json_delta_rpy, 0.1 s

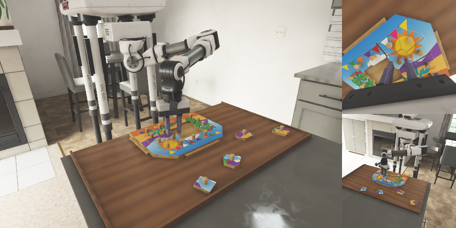R 655 -67 972, 0 0 -100, -33 -94 0, 29. Base. Camera 1248 -471 1358, -76 51 -40, 57 82 -4

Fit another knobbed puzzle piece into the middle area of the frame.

{"arm": {"position": {"x": 18.8, "y": -5.4, "z": 5.8}, "rotation": {"roll": 0.0, "pitch": -0.1, "yaw": 4.4}}}
